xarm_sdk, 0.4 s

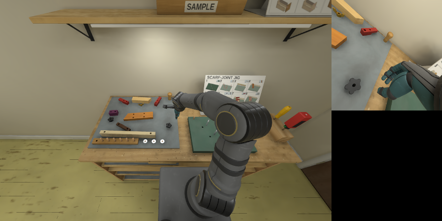R 477 84 964, -22 6 -97, 94 -26 -23, 18, tips 13 24 104, 20 55 105, 5 54 105. Base. Head 0 49. Camera 18 159 1543, 66 0 -75, 0 -100 0
arm.set_servo_cartesian([477.0, 83.8, 963.8, -166.8, 0.3, 74.6])
arm.set_gripper_position(188)
arm.move_thumb(12.8, 24.1, 104.5)
arm.move_index(19.7, 54.7, 105.3)
arm.move_middle(5.3, 54.4, 105.3)
base.move(0.0, 0.0, 0.0)
head.move(0.0, 48.6)

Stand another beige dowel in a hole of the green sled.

arm.set_servo_cartesian([443.0, 201.2, 963.8, -170.0, 0.2, 95.1])
arm.set_gripper_position(187)
arm.move_thumb(12.7, 24.3, 104.5)
arm.move_index(19.8, 55.1, 105.9)
arm.move_middle(5.3, 54.6, 105.4)
base.move(0.0, 0.1, 0.0)
